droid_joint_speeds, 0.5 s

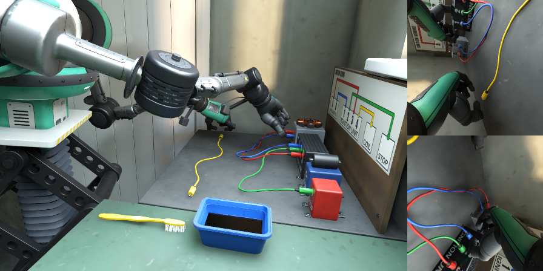R joints 73 4 -77 61 35 -54 -24, 657 54 68, 56 -40 -72, 34 91 -24, 15, tips 17 26 107, 17 68 108, 6 43 74, -10 41 66, -21 40 58. L joints 5 18 -16 119 -17 -72 -13, 494 252 33, 24 60 -76, -93 37 -1, 14, tips 17 -26 106, 17 -67 108, 7 -43 74, -10 -40 66, -22 -39 60. Torso joints 274. Base. Camera 326 -691 329, 10 94 -32, 99 -10 1

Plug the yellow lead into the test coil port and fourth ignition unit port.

[-0.36, 0.54, 0.08, 1.12, -0.76, -0.38, 1.05, 0.85, 0.000, 0.000, 0.000, 0.000, 0.000, 0.000, 0.000, 0.000, 0.000, 0.000, -0.002, 0.000, -0.001, -0.002, 0.002, 0.00, 0.00, 0.00, 0.00, 0.00, 0.00, 0.00, 0.85, 0.000, 0.000, 0.000, 0.000, 0.000, 0.000, 0.000, 0.000, 0.000, 0.000, 0.000, 0.000, 0.000, 0.000, 0.000, 0.000, 0.000, 0.000, 0.000]
